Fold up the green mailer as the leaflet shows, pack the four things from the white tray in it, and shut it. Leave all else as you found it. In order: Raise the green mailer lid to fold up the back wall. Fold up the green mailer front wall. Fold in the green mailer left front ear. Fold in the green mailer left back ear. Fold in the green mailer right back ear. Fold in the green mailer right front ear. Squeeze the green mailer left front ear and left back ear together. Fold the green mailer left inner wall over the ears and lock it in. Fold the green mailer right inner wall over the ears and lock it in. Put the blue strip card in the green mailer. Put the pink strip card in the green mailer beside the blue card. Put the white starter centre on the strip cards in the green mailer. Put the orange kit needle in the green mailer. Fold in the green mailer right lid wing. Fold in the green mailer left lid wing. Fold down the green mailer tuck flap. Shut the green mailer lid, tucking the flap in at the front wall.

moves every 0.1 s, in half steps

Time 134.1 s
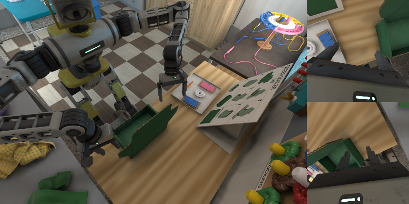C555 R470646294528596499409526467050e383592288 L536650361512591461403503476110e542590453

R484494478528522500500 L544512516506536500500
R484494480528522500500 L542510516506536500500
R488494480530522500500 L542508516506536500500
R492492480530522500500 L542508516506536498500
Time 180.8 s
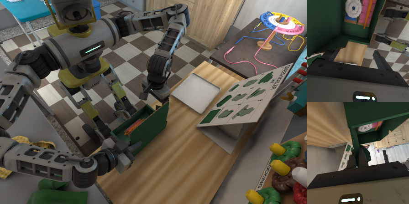C555 R496642302561553559430500571008e393605287 L510639344500600500432500573098e533577412

L492502442500514500500
L502504454500510500500
L506502468498506500500
L504502482
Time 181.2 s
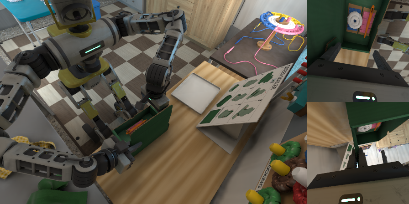C555 R497642301562553558431500573008e393604287 L510639334500600501437499578098e529579403

L502500492
L502500496
hold
hold
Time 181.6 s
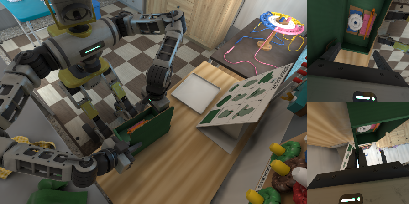C555 R497642301562553558432500573008e393604287 L510639333500600500437500578098e528579402

L492490500500502500460
L484478500498502498460
L472456498496502496460
L466436496494502494484e480460502
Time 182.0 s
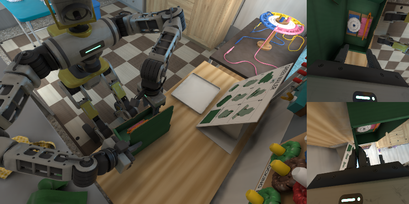C555 R497642302562553558431500573008e393604287 L506632333502600498439503579046e527577402

L474416490490502492500e476452504
L488404482488502490500e474452504
L494402478488500490500e472456502
L496408476488500490500e470462500
